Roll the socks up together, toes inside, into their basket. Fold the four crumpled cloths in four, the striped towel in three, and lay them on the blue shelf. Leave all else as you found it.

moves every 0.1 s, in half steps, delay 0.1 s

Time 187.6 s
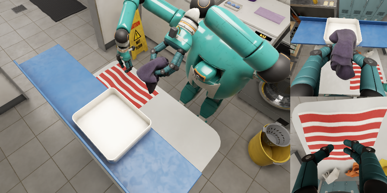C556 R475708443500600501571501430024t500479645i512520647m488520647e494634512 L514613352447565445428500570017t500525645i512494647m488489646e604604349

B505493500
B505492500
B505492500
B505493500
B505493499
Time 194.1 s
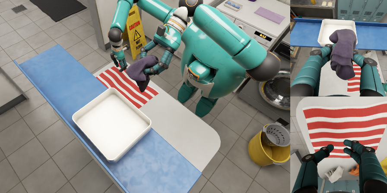C556 R467709444500600501571501430024t500479645i512520647m488520647e487634514 L505613353447565445429500570017t500525645i512494647m488489646e596604351

L495500490
L495500489
L493500491
L493500491
L493500491
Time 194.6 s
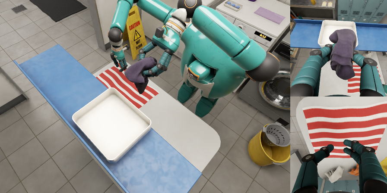C556 R467709444500600501571501430024t500479645i512520647m488520647e487634514 L504613351447565445429500570017t500525645i512494647m488489646e595604351

L495500490
L495502490
L495502489
L493500489
L493500491
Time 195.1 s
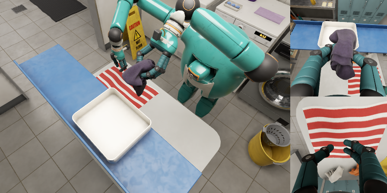C556 R467709444500600501571501430024t500479645i512520647m488520647e487634514 L502613348447565445429500570017t500525645i512494647m488489646e595605350

L493500493
L495500490
L495500490
L495500489
L493500491
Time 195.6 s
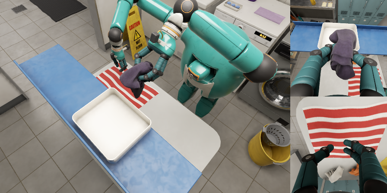C556 R467709444500600501571501430024t500479645i512520647m488520647e487634514 L501613346447565445429500570017t500525645i512494647m488489646e594606350

L493500491
L493500491
L493500491
L495500492
L495500490
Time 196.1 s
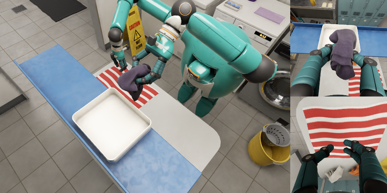C556 R467709444500600501571501430024t500479645i512520647m488520647e487634514 L499613343447565445429500570017t500525645i512494647m488489646e593606351

L493500491
L493502491
L493502491
L495500490
L495500490
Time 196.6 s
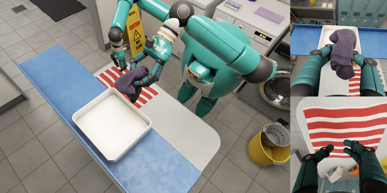C556 R467709444500600501571501430024t500479645i512520647m488520647e487634514 L497614341447565445429500570017t500525645i512494647m488489646e592607351

L493500491
L493502491
L493502491
L493502491
L495500490
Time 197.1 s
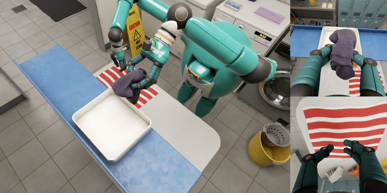C556 R467709444500600501571501430024t500479645i512520647m488520647e487634514 L495614338447565445429500570017t500525645i512494647m488489646e591608351

L495500490
L493500491500500502500
L493502491
L493502491
L493502491
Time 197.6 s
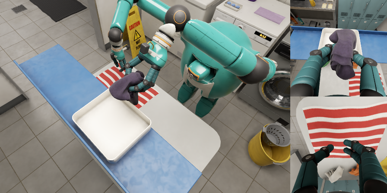C556 R467709444500600501571501430024t500479645i512520647m488520647e487634514 L494614335446564445428500570017t500525645i512494647m488489646e590609351

L493500493
L493500491
L493500491
L493502491
L493502493
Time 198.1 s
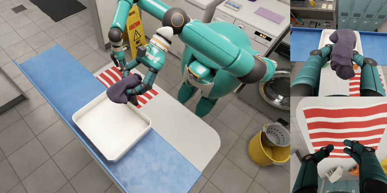C556 R467709444500600501571501430024t500479645i512520647m488520647e487634514 L492614333447564445428500570017t500525645i512494647m488489646e589609352

L493502493
L493502491
L493502491
L493502493
L493502493
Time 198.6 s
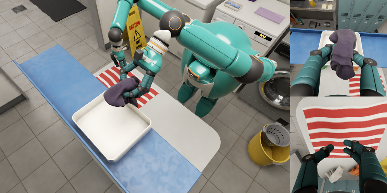C556 R467709444500600501571501430024t500479645i512520647m488520647e487634514 L490615331447564445428500570017t500525645i512494647m488489646e587610353

L491502491
L491502491
L493502493
L493502493
L493504493
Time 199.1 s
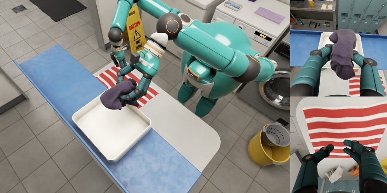C556 R467709444500600501571501430024t500479645i512520647m488520647e487634514 L488616328446564445428500570017t500525645i512494647m488489646e585611354

L493506493
L493506493
L493506493
L493506493
L493506493502500498500
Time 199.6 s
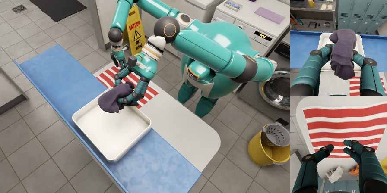C556 R467709444500600501571501430024t500479645i512520647m488520647e487634514 L486617326446564445428500570017t500525645i512494647m488489646e584612355

L493506495
L493506495
L493508493
L493508493
L493506495
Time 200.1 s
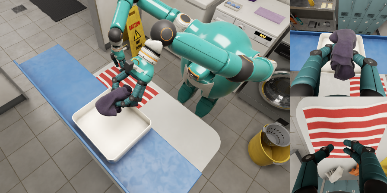C556 R467709444500600501571501430024t500479645i512520647m488520647e487634514 L484619325447565446428500570017t500525645i512494647m488489646e582613357

L495506494
L495508494
L495510494
L495510494
L495508494
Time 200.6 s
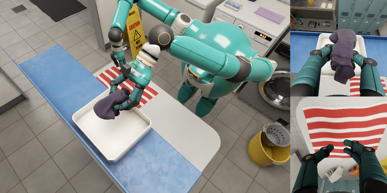C556 R467709444500600501571501430024t500479645i512520647m488520647e487634514 L483621323447565446428500570017t500525645i512494647m488489646e581615357

L495508494502500500500
L496510496
L494510497
L493508495
L495508494500500498500
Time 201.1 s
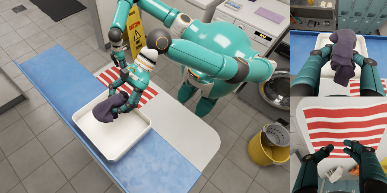C556 R467709444500600501571501430024t500479645i512520647m488520647e487634514 L481624322447566446428499570017t500525645i512494647m488489646e580616357

L497510494
L498510496
L498510498
L498510498
L498510496
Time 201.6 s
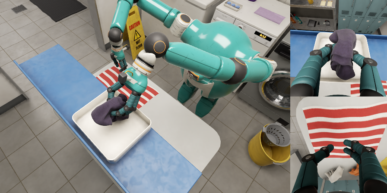C556 R467709444500600501571501430024t500479645i512520647m488520647e487634514 L480626321448566446428500570017t500525645i512494647m488489646e579617357

L498510496502500500500
L498510498
L496512498
L498512498
L498510500
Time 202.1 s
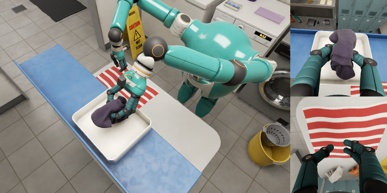C556 R467709444500600501571501430024t500479645i512520647m488520647e487634514 L479629320448567447428500570017t500525645i512494647m488489646e578619356

L498510502
L498510502
L498510500
L498510502
L498512502502500498500
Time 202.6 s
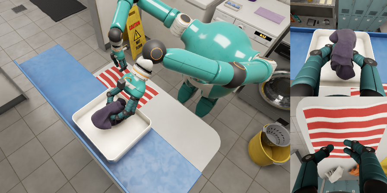C556 R467709444500600501571501430024t500479645i512520647m488520647e487634514 L479632320448567447428500570017t500525645i512494647m488489646e579620355

L496510502
L494510505
L494510505
L496510504
L496510504
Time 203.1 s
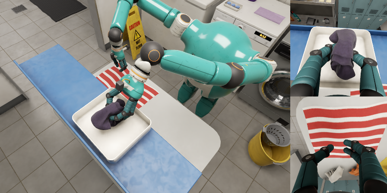C556 R467709444500600501571501430024t500479645i512520647m488520647e487634514 L478635321449568447428500569017t500525645i512494647m488489646e578621355

L496510504
L494510505
L494508505
L494508505
L494508505
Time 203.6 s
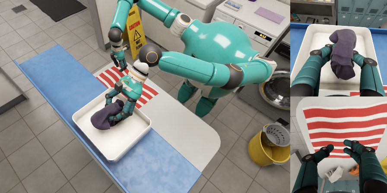C556 R467709444500600501571501430024t500479645i512520647m488520647e487634514 L477638322449568447428500569017t500525645i512494647m488489646e577622355

L494510505
L494510505
L495508507
L495508507
L494508505
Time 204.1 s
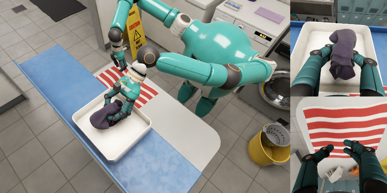C556 R467709444500600501571501430024t500479645i512520647m488520647e487634514 L475640324449568447428500569017t500525645i512494647m488489646e576624356

L494510505
L494508505502502498500
L496506504
L500502502500500500500
hold
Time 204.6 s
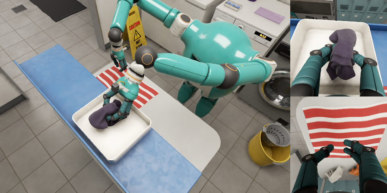C556 R467709444500600501571501430024t500479645i512520647m488520647e487634514 L474642325449569448429500570017t500525645i512494647m488489646e575625357

hold
hold
L498502500504500504500
L498502498507500507500
L500504496511500511500
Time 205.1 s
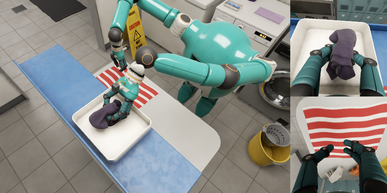C556 R467709444500600501571501430024t500479645i512520647m488520647e487634514 L474642325448568448428498570016t500525645i512494647m488489646e575625356

L500504496514500515500
L500504496516500516500
L500502496516502518500
L502500496518502518500
L505500493518500518500
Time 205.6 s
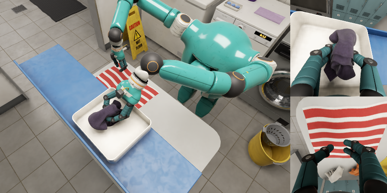C556 R467709444500600501571501430024t500479645i512520647m488520647e487634514 L473643325439567457430480568016t500525646i512494647m488489646e580627348

L505500493516500518500
L505500493516500516500
L505498493513500513500
L505498493511500511500
L504498496507500507500i500508497
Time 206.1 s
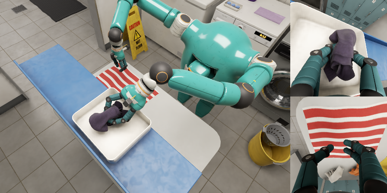C556 R467709444500600501571501430024t500479645i512520647m488520647e487634514 L475643323430563467434460564016t500525646i512495647m488489646e586630340

hold
hold
hold
L502500500498500498500i500507497
L504498498t500497499i500496500m500496500
L504498498496500496500t500510500i500477501m500480501
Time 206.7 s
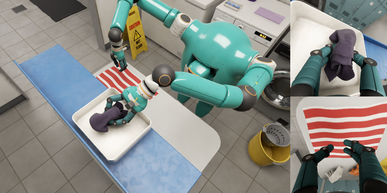C556 R467709444500600501571501430024t500479645i512520647m488520647e487634514 L475643322428562468435457563016t500525646i512495647m488489646e588630338

L504498496496500496500t500518500i500465500m500471501
L504498498496500496500t500519500i500468499m500471500
L504498496498500496500i500478498m500482499
L504498496498500496500t500505500i500490499m500492499
L504498498496500496500
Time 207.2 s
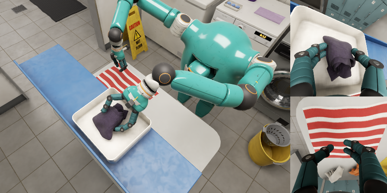C556 R467709444500600501571501430024t500479645i512520647m488520647e487634514 L476642322430563466434461564067t500543646i512460647m488459647e588629339

L504496498495500494500i500499500
hold
L502498498498500496500
L504500496496500496500
L504498498496500496500
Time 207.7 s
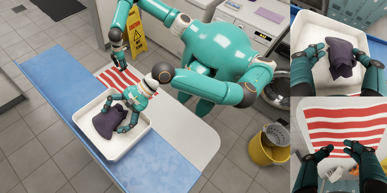C556 R467709444500600501571501430024t500479645i512520647m488520647e487634514 L477642321432564464433466565071t500544646i512457647m488457646e587628340

L504498498496500496500
L504498498495500494500
L504498496
L502498498498500496500
L504498498496500496500
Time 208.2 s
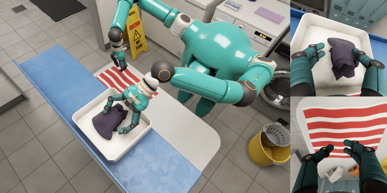C556 R467709444500600501571501430024t500479645i512520647m488520647e487634514 L478641320435565461431471567071t500544646i512457647m488457646e587627341

L504498498496500496500
L504498496496500496500
L502498498496500496500
L504498498498500496500
L504498496497500494500
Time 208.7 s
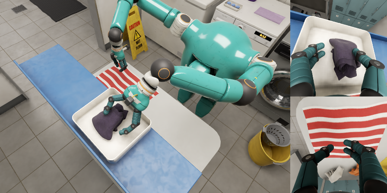C556 R467709444500600501571501430024t500479645i512520647m488520647e487634514 L479641319437566459431476568071t500544646i512457647m488457646e586626341

L504498496496500496500
L502498498498500498500
hold
hold
hold
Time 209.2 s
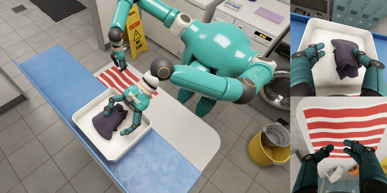C556 R467709444500600501571501430024t500479645i512520647m488520647e487634514 L480640318439567458430479568071t500544646i512457647m488457646e586626342

L500486502
L502470504
L507456509
L511454513498500498500
L518452516493500495500
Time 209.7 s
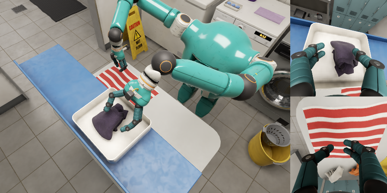C556 R467709444500600501571501430024t500479645i512520647m488520647e487634514 L481633319439567458430479568071t500544646i512457647m488457646e586623344

L524454519491500491500
L531458523491500491500
L535466522491500491500
L534474520493500491500
L530480519495500492500
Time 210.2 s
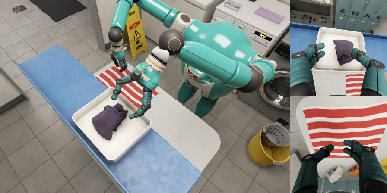C556 R467709444500600501571501430024t500479645i512520647m488520647e487634514 L488622325444567452429490570071t500544646i512457647m488457646e588615347

L517490512
hold
hold
hold
R506502483500506500500t500498500i500502500m500502500 L523498510504496500500t500496500i500504500m500504500
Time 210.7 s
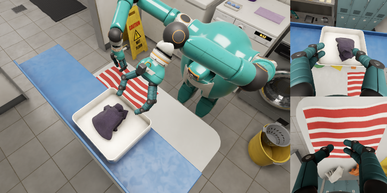C556 R467709444500600501571501430024t500479645i512520647m488520647e487634514 L492621326445568451429493570071t500544646i512457647m488457646e590613347

R512504464500510500500 L546498519508494499500t500495500i500505500m500505500
R517504456500512500500 L559500522510492499500m500505500
R517504456500514500500 L559504520512492497500t500492499i500506500m500506500
R515504456498514500500 L557504522512492497500t500499500i500501500m500501500
R515504456498514500500 L559504524514492498500
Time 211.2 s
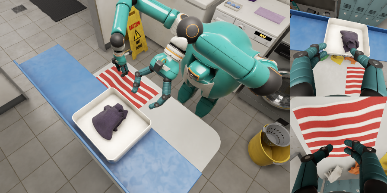C556 R470710435500600501563501423028t500477645i512522647m488522647e483634506 L505621331449573454424488564058t500537645i512463647m488463646e598611342

R515506456500514500500 L561504523514492498500i500499500m500499500
R515506454500516500500 L560504520514492496500
R515506454500516500500 L558506518514492496500
R517506454498516498500 L558508516516492498500
R517506454498518498500e493494456 L556510512516490498500
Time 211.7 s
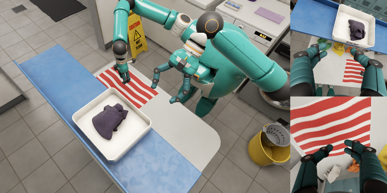C556 R474711423500600501552501415028t500477645i512522647m488522647e480634495 L521622337454579459420482557060t500539646i512462647m488462646e608610336

R515506452500518500500 L553508506516488496500
R513508454500518500500 L548510499518488496500
R513510456500516500500 L542512493522486498500
R513508456498516500500 L541514489524484499500e534506484
R513508454498516500500 L543518487526482501500e543504487
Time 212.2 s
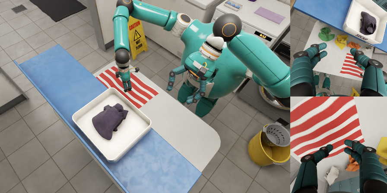C556 R478713410500600500537500407028t500477645i512522647m488522647e478634483 L534625338459586468413475543060t500539646i512462647m488462646e616612331

R513508454500516500500 L542522483528480501500e545506485
R513512456500516500500 L542528481528478499500
R511510457500516500500 L542530479528478499500
R511508457500516500500 L542532479528480501500
R511512457500516500500 L544538477530478501500
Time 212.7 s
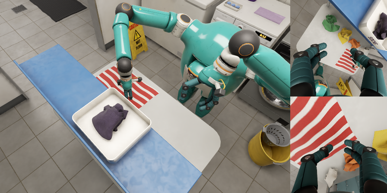C556 R481716398500600500523500403028t500477645i512522647m488522647e477635470 L546632333464592484407466517060t500539646i512462647m488462646e628615326

R511512457500518500500 L544540477530478501500
R512510458500518500500 L542544475530478501500
R510512461498518500500e510502459 L540548476532478500500
R510512461498518500500 L538548478532476500500
R510512459500518500500 L536548478530476501500
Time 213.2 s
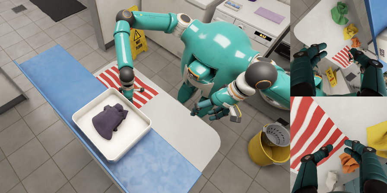C556 R483719387500600500506500400028t500477645i512522647m488522647e479637458 L557644327464593503407465487060t500539646i512462647m488462646e642624321

R510514461500518500500 L534550478530478501500
R508512461500518500500 L534550478530478501500
R508512463500516500500 L532548480530478501500
R508514465500516500500 L528548483530480501500
R508514465498516500500 L527546485530484503500
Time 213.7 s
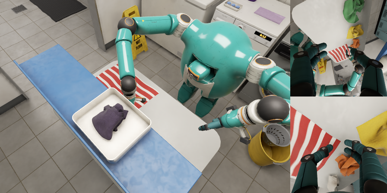C556 R486723376500600501490501401028t500477645i512522647m488522647e482640447 L566657322461590521413472459060t500539646i512462647m488462646e656632320

R508514465498514500500 L525546485531486507500
R508514467500512500500 L523546485529490509500
R508514467500510500500 L521546488529494511500
R507514469500510500500 L519544488527494511500
R505514471500510500500 L519544488527494511500
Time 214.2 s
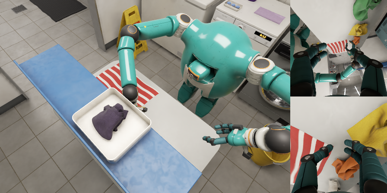C556 R488726367500600500478500403028t500477645i512522647m488522647e485644438 L572670319452578541420480444060t500539646i512462647m488462646e667638321

R505514473500510500500e515508472 L517544490527494511500
R505516473498508500500 L515544490525494511500
R505514475498508500500 L515542490523494510500
R504510477500508500500 L513538493523496510500
R504512479500508500500 L511538495521496510500
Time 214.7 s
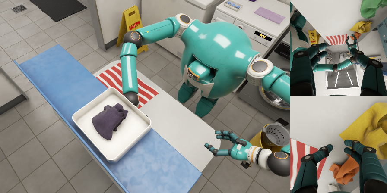C556 R489730360500600500469500405028t500477645i512522647m488522647e489647431 L577681317443561554425488435060t500539646i512462647m488462646e674643323

R504514479500506500500 L510538495521496508500
R504512479500506500500 L509536493519496508500
R504512481500506500500 L508536495519496508500
R502512484500506500500 L508534495519496508500
R504512483500506500500 L508534495517496506500
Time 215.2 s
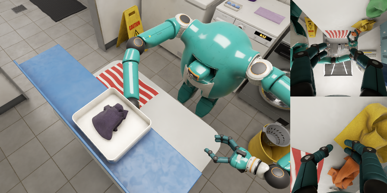C556 R490733354500600500464500407028t500477645i512522647m488522647e493651425 L579690315436545562428495431060t500539646i512462647m488462646e675649322

R502510484500508500500 L508534497517496506500
R502510484498506500500 L506530497517496506500
L504518498511498505500
hold
R500500500
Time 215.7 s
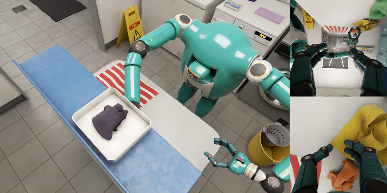C556 R490736351500600500459500409028t500477645i512522647m488522647e495655422 L580697315432534565430500428060t500539646i512462647m488462646e674655322

hold
R500502500
R498510500
R496522502
R496528502
R496524502
